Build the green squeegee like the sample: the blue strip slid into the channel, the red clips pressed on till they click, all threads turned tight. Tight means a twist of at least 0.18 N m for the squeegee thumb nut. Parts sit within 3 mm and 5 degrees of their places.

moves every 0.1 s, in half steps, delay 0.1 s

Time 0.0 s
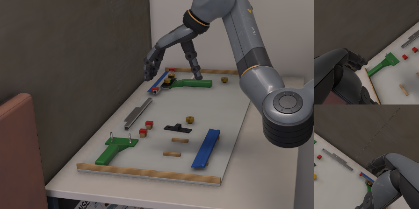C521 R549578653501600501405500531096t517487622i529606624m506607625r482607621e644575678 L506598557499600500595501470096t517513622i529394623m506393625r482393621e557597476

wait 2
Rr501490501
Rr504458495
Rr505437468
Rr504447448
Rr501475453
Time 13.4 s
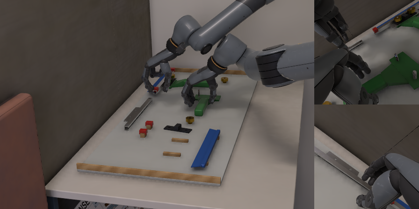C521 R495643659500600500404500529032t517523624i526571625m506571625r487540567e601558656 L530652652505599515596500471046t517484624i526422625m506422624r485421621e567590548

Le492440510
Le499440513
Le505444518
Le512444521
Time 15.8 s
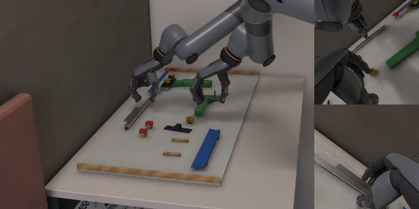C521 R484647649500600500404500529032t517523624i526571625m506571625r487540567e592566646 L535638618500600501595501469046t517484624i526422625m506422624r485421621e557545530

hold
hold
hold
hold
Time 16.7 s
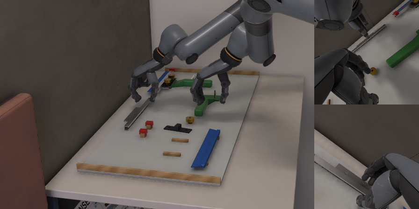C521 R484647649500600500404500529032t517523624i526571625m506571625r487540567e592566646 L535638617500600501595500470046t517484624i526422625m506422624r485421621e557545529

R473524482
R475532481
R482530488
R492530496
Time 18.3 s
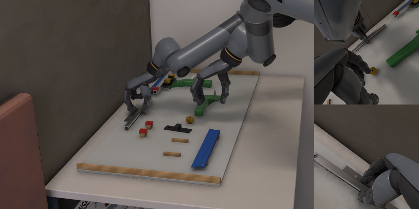C521 R478656645499600500404499529015t517531624i525563625m506562625r487540567e587577637 L535638617500600501595500470046t517484624i526422625m506422624r485421621e557545529

Ri499492499m500495500
Ri499493499m500499499
Rt501511498i500497499m500498499r500500499
Rt502519495i500495497m500496497r500500497
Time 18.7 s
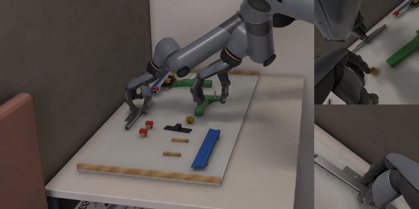C521 R478656645500600500404500529012t516529624i524557625m506558624r487540567e587577637 L535638617500600501595500470046t517484624i526422625m506422624r485421621e557545529

Rt503525492i499492496m500492496
Rt503522492r500500497
Rt503520493i499490496m500491496r500500497
Rr500500497
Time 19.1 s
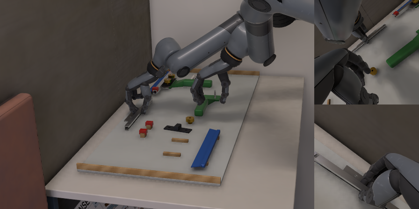C521 R479656645500600500404500529009t516533623i525558625m506558624r487540563e587577637 L535638617500600501595500470046t517484624i526422625m506422624r485421621e557545529

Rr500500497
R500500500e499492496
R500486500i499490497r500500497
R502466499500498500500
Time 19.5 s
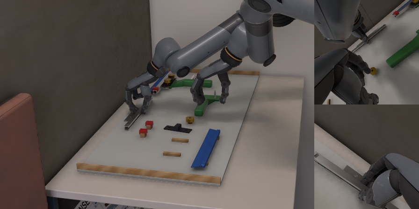C521 R479656645500600500404500529009t516533623i525558625m506558624r487540560e587576637 L535638617500600501595500470046t517484624i526422625m506422624r485421621e557545529

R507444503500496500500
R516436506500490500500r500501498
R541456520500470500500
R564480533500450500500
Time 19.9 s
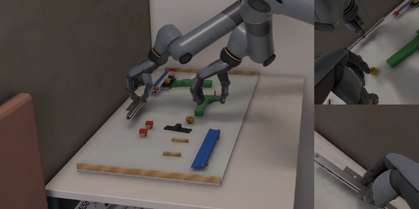C521 R481645646500600500402500522001t517538622i524556624m506556623r487541558e590568642 L535638617500600501595500470046t517484624i526422625m506422624r485421621e557545529

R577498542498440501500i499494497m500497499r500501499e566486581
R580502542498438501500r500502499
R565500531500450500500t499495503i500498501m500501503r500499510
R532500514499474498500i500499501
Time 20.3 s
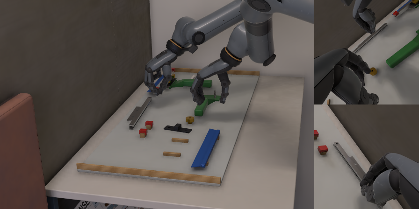C521 R499644656499600501403499476000t517543621i524554624m506552622r487542558e606565661 L535638618500600500595500469046t517484624i526422625m506422624r485421621e557545530

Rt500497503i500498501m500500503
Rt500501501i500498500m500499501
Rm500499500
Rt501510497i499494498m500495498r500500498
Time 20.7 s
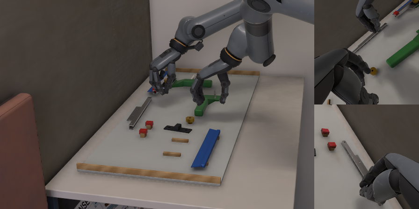C521 R499644656500600500404500472000t517540624i524553625m506552625r487541567e606567662 L535638617500600501595500470046t517484624i526422625m506422624r485421621e557545529

Rt502515494i499490496m500492496r500500497
R487500495500514500500t502510496i500495498m500497498 L499500477
R467502487500534500500t501496499i501507500m500509500r500499500 L495500447
R450502481502550499500t500483501i502516500m500519501r500500502 L489500418e487478436
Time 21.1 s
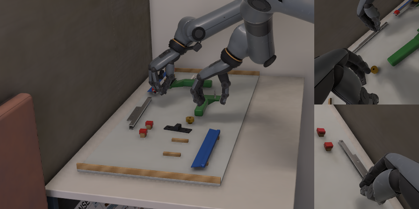C521 R496645655500600499401500484000t517542622i524553625m506551624r487540564e604565659 L535638612500600500595500469046t517484624i526422625m506422624r485421621e556543525

R441504478502558499500t500480501i502517500m500520501 L487500397500498500500e489474418
R449506479501550502500i501514500 L489500389e493478408
R467514487501534502500r500500501 L489500386e498482402
R483514497501518502500 L490500390e502486401
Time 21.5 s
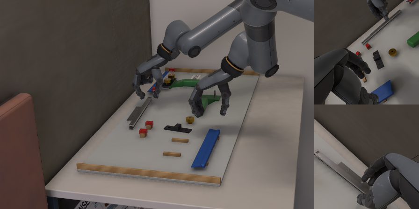C521 R486646651500600500402500520031t517523623i526571625m506571625r487540566e594565648 L532638588500600501596501470046t517484624i526422625m506422624r485421621e554538505

L491500395e509492404
L492500411497498499500e510504413
L495500433e508516427
L497500461e505516451
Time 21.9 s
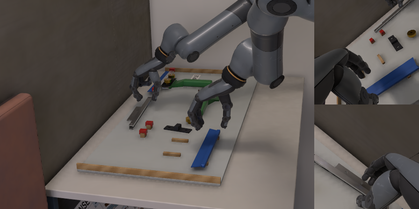C521 R485647651500600500403500522033t517522623i526571625m506571625r487540567e593565647 L530638568499600500596501471046t517484624i526422625m506422624r485421621e556539485

Le502506482
hold
L499500503
hold
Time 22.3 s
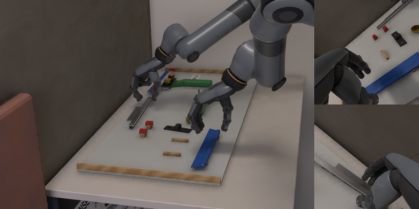C521 R485647651500600500403500522033t517522623i526571625m506571625r487540567e593565648 L530638567500600500596500471046t517484624i526422625m506422624r485421621e556540483

R492508491
R478518481499500498500
R475528478
R480532485
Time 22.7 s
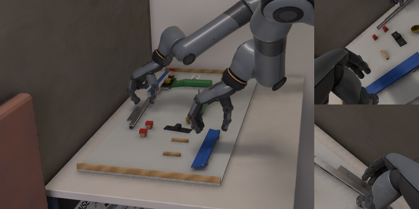C521 R482651648500600500403500522033t517522623i526571625m506571625r487540567e590571643 L530638567500600500596500471046t517484624i526422625m506422624r485421621e556540483

R490532492
R496528498
R500518500
hold
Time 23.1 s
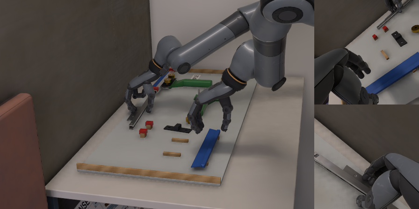C521 R480656647500600500403500522033t517522623i526571624m506571624r487540567e588576639 L530638567500600500596500471046t517484624i526422625m506422624r485421621e556540483

hold
Rt500502500i500499500m500499500
Rt500505500i500496500m500495500
Rt500505500
Rt500505500i500495500m500496500
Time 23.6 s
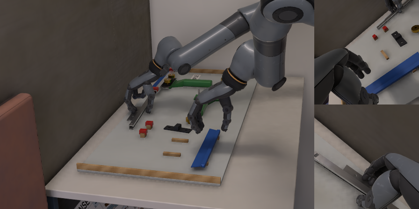C521 R480656647500600500403500522028t517525623i526570625m506569624r487540567e588576639 L530638567500600500596500471046t517484624i526422625m506422624r485421621e556540483

R503504501t500504500i500495500m500495500
Rt500503500i500495500
Rt500504500i500495500m500495500
Rt500504500i499495500m500495500
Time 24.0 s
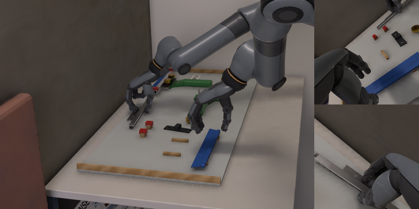C521 R480656647500600500403500522018t517529623i525565625m506563624r487540567e589576639 L530638567500600500596500471046t517484624i526422625m506422624r485421621e556540483

Rt500504500i499494500m500495500
Rt500499500i499494500m500495500
Ri499494500m500501500
Ri499493500m500501500
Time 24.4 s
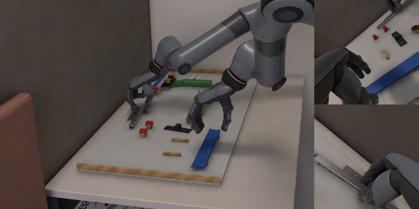C521 R480656647500600500403500522012t517531624i525560625m506559625r487540567e589576639 L530638567500600500596500471046t517484624i526422625m506422624r485421621e556540483

Ri499493500
R502506499t501506499i500496498m500496499
Rt501515496i500494497m500493497r500500497
Rt502522493i499492495m500490496
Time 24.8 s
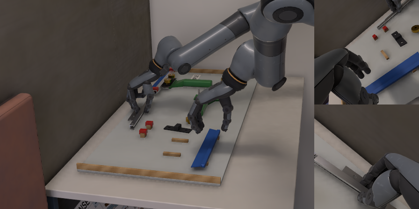C521 R480656647500600500403500522011t517529624i524556626m506558624r487540567e588576639 L530638567500600500596500471046t517484624i526422625m506422624r485421621e556540483

Rt502522493i499491496r500500497
Ri499490496m500492497r500500497
Rr500500497
Rr500500497
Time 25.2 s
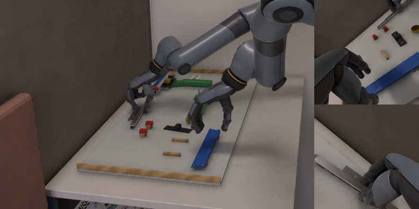C521 R480656647500600500403500522009t516532623i524557625m506557624r487540563e589576639 L530638567500600500596500471046t517484624i526422625m506422624r485421621e556540483

Rt503520493r500500497
hold
R502490499r500501497
R502470499
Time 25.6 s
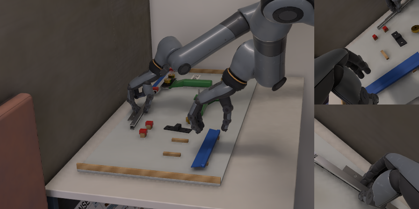C521 R480656647500600500403500522009t516532623i524557625m506557624r487540559e589576640 L530638567500600500596500471046t517484624i526422625m506422624r485421621e556540483

R508448504500494500500e511454524
R518434509500486500500i499489496m500491496r500501499
R544448521500468500500
R572478533499448498500
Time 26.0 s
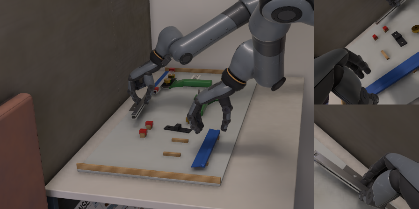C521 R482647648500600500402500517009t516532623i524557625m506557625r487542557e591568644 L530638567500600500596500471046t517484624i526422625m506422624r485421621e556540483

R586496543497436499500
R587500545498432501500
R588500544500432500500
R587498542500432500500
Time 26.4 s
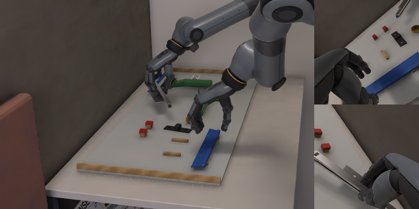C521 R502645658500600500406501467009t516532623i524557625m506557625r487542557e610569665 L530638567500600500596500471046t517484624i526422625m506422624r485421621e556540483

R589498541498430501500e543522531
R591502544498430501500e534516521
R588502544499432498500
R588502544499432498500
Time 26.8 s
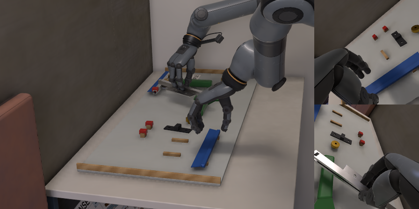C521 R521645667500600501434500425009t516532623i524557625m506557625r487542557e618573670 L530638567500600500596500471046t517484624i526422625m506422624r485421621e557541483

R577502537499440498500
R559502530499454498500
R536502517499472498500
R513502505
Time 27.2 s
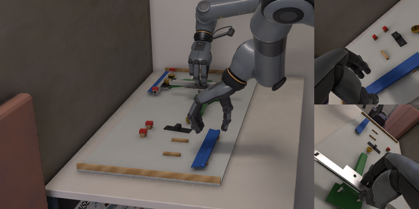C521 R536645674500600500469500405009t516532623i524557625m506557625r487542557e620575671 L530638567500600500596500471046t517484624i526422625m506422624r485421621e557541483

Rt503519494m500490495r500501499
hold
hold
R502500503
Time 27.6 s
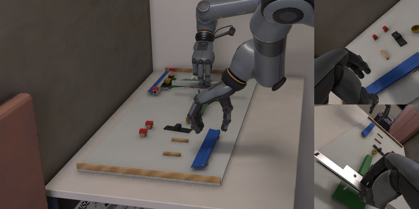C521 R536645675500600500471500404009t517532623i524557625m506557624r486543556e619575671 L530638567500600500596500471046t517484624i526422625m506422624r485421621e557541483

R505502507500498500500
R503504508499498503500
R503504508499498503500
R503504508499498503500
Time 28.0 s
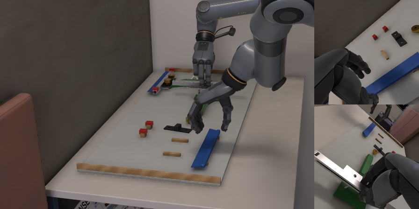C521 R537646676499600499472499404009t517532623i524557625m506557624r486543556e620576671 L530638567500600500596500471046t517484624i526422625m506422624r485421621e557541483

R503504508
R503504508498498501500
R503502508498498501500
R503504508499498503500
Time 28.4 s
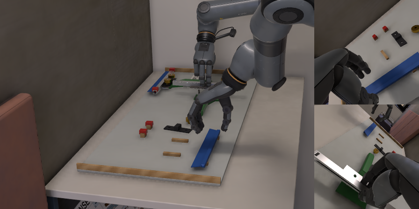C521 R538647678498600499473498404009t517532623i524557625m506557624r486543556e619577670 L530638567500600500596500471046t517484624i526422625m506422624r485421621e557541483

R503504508499498503500
R502506506
R501508502
R499510498e495498496
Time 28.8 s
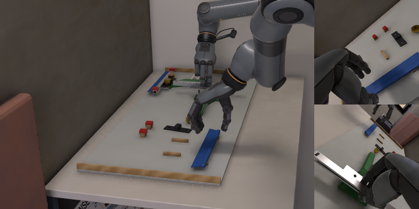C521 R538648679497600498474497403009t517532623i524557625m506557624r486543556e619578670 L530638567500600500596500471046t517484624i526422625m506422624r485421621e557541483

R499510498
R500510500
R501512502
R500510500
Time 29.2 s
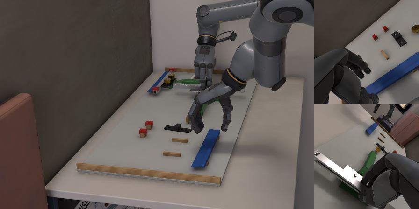C521 R538651679497600498474497403009t517532623i524557625m506557624r486543556e618578669 L530638567500600500596500471046t517484624i526422625m506422624r485421621e556540483

R500510500
R500508500
R500510500
R500510500
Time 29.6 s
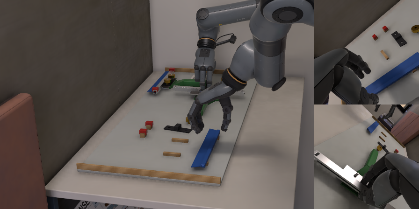C521 R538653679497600498475497403009t517532623i524557625m506557624r486543556e617580669 L530638567500600500596500471046t517484624i526422625m506422624r485421621e556540483

R502510499
R502510499
R500510500
R500506500
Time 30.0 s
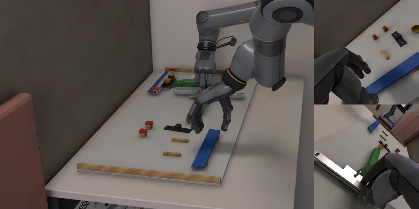C521 R538655679497600498474497403009t517532623i524557625m506557624r486543556e617581668 L530638567500600500596500471046t517484624i526422625m506422624r485421621e556540483

hold
R500506500
hold
R500500500
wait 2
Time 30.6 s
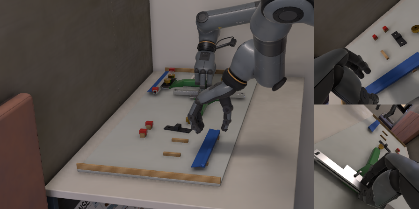C521 R538655679497600498475497403009t517532624i524557625m506557624r486543556e617581668 L530638567500600500596500471046t517484624i526422625m506422624r485421621e556540483

hold
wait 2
Rt502513496i499493498m500494497
Rt500503499i500498499m500498499
Rt500499500i500501500m500501500
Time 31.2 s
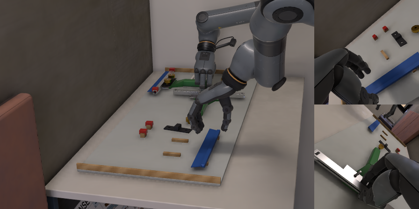C521 R538655679497600498475497403010t517531624i524557625m506557624r486543556e617581668 L530638567500600500596500471046t517484624i526422625m506422624r485421621e556540483

Rt500499500i500502500m500501500
Rt500498500i500502500m500502500
Rt500498500i500503500m500503500
Rt500494500i501510500m500508500r500499503
Rt500493500i501514499m500510500r500499505
Rt500496500i501514499r500499505
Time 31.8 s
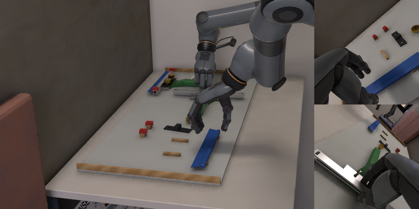C521 R538655679497600498475497403017t517528624i525561625m506561624r486543556e617581668 L530638567500600500596500471046t517484624i526422625m506422624r485421621e556540483

Ri501507500m500505500r500499505
Ri500500501r500499505
Ri500497501r500499505
R500494500
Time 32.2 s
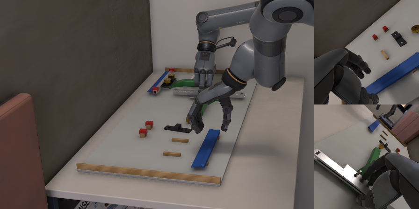C521 R538655679497600498474497403032t517523624i526573625m506570624r487541564e617581668 L530638567500600500596500471046t517484624i526422625m506422624r485421621e556540483

R500472500i500497500
R500454500
R502450499i500499500
R502458499
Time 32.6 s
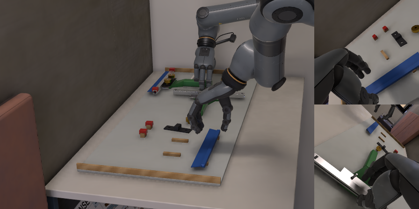C521 R538649679497600498474498403030t517523624i526570625m506570624r487541566e619577670 L530638567500600500596500471046t517484624i526422625m506422624r485421621e556540483

R500478500
hold
hold
Ri500501500
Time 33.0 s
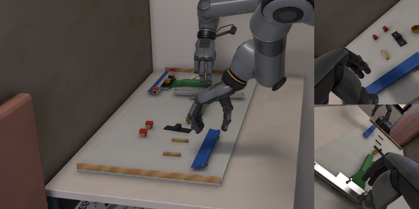C521 R538644679497600498474497403030t517523624i526570625m506570624r487541566e620576671 L530638567500600500596500471046t517484624i526422625m506422624r485421621e556540483

Rt500495501i501508501m500503501r500499502
Rt500483502i502520502m500514502r500499519
Rt500471500i503527501m500527502r499516544
Rt500469497i502525498m500530500r497548552
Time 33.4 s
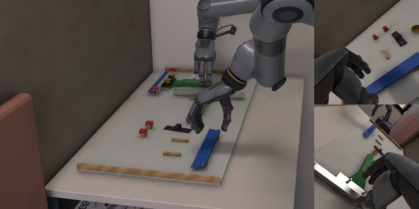C521 R538644679497600498474497403061t516508626i527588627m506583627r487539587e619576671 L530638567500600500596500471046t517484624i526422625m506422624r485421621e556540483

Ri502518496m500524498r495561535
Rr496547512
Rr498526499
Rr499512498
